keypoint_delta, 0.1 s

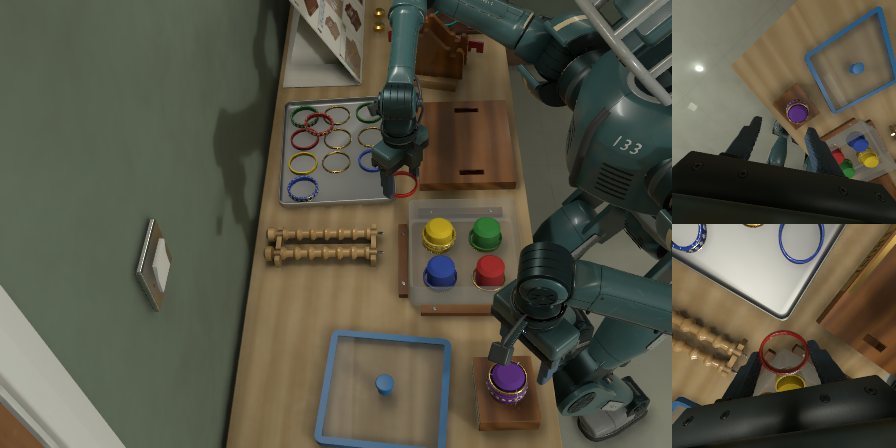R 36 1118 999, 1 100 -1, 72 0 70, 64. L 188 962 514, 1 100 0, -59 0 81, 60. Base. Camera 1209, -7 78 63, 100 8 0

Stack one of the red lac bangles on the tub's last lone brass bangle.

R532498462504500503497500496 L500500500
